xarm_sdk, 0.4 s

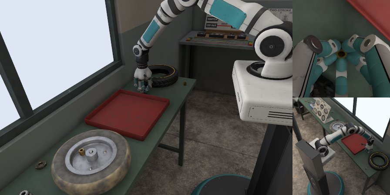R 619 -271 22, -1 0 -100, 90 -43 -1, 14, tips 0 -15 146, 14 -5 145, 9 12 146, -8 12 147, -14 -5 146. Base. Camera 289 758 611, 26 -82 -51, -96 -26 -6
arm.set_servo_cartesian([619.1, -271.5, 22.2, -179.7, 0.2, 64.3])
arm.set_gripper_position(73)
arm.move_thumb(0.0, -14.5, 146.3)
arm.move_index(14.5, -4.8, 144.8)
arm.move_middle(9.1, 12.3, 146.2)
arm.move_ring(-8.3, 11.9, 146.7)
arm.move_little(-13.7, -4.6, 145.8)
base.move(0.0, 0.0, 0.0)

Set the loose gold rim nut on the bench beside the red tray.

arm.set_servo_cartesian([619.1, -269.9, 22.2, -179.8, 0.2, 64.3])
arm.set_gripper_position(0)
arm.move_thumb(1.0, -6.5, 142.6)
arm.move_index(7.3, -1.6, 140.7)
arm.move_middle(1.1, 2.3, 139.2)
arm.move_ring(-0.3, 2.9, 139.9)
arm.move_little(-6.6, -1.5, 141.7)
base.move(0.1, 0.0, 0.0)
